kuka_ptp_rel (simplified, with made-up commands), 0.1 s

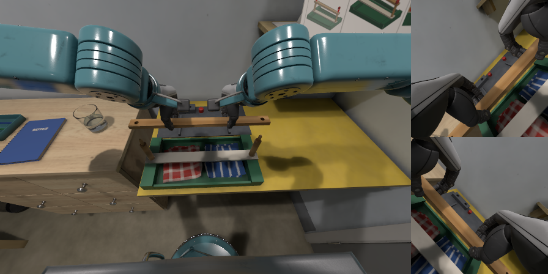R joints 112 34 -86 129 65 -91 88, 463 -78 199, 0 0 -100, 99 11 0, 22, tips 15 28 124, 20 66 125, 4 65 125. L joints 121 34 -95 129 68 -84 91, 462 82 199, 0 0 -100, -99 10 0, 22, tips 16 -27 124, 21 -65 126, 4 -64 126. Torso joints 212. Base. Head -2 52. Camera 184 -3 478, 62 -2 -79, -4 -100 0

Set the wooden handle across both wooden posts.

R: PTP_REL {A1 -0.26, A2 -0.03, A3 -0.08, A4 1.44, A5 -0.27, A6 -0.60, A7 1.33}
R: GRIP(7.1)
L: PTP_REL {A1 -0.15, A2 0.00, A3 -0.01, A4 1.42, A5 -0.27, A6 -0.54, A7 1.33}
L: GRIP(7.1)
